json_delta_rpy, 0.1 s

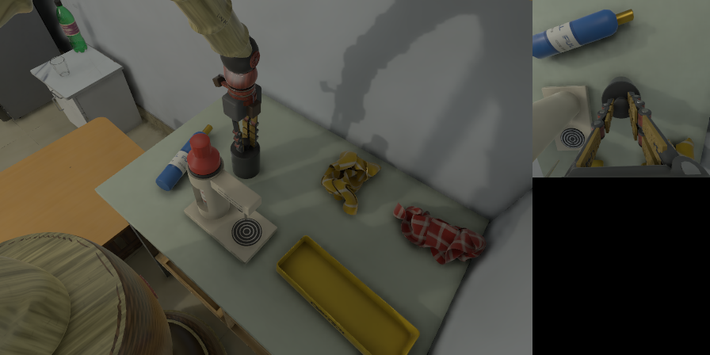R 618 141 120, 0 0 -100, 100 9 0, 29. Camera 219 -325 801, 42 40 -81, 71 -71 2

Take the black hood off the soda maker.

{"arm": {"grip": 0.42}}
